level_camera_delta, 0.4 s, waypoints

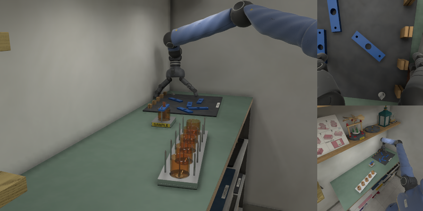R 98 396 1707, 1 96 -26, -95 9 28, 152, tips 0 -119 157, 15 118 161, -15 119 160. Base. Camera 415, 0 25 97, 100 0 0

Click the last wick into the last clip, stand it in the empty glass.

R500502501t500501500i500501499m500500500 B500500500
